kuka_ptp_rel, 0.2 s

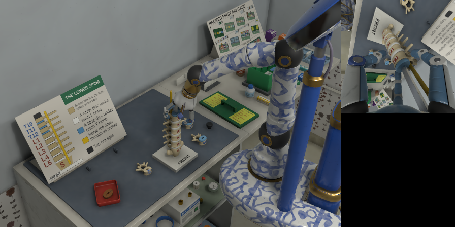R joints 13 -6 24 129 -11 36 31, 442 47 1041, 38 -8 -92, 90 -18 38, 62, tips 0 -37 146, 35 20 147, -34 19 147. Torso joints 521. Base. Camera -268 1214 2102, 43 -67 -61, -85 -53 -1

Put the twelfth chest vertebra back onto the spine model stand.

GRIP(59.3)
SET_middle({middle_x 1.0, middle_y 0.2, middle_z -0.1})
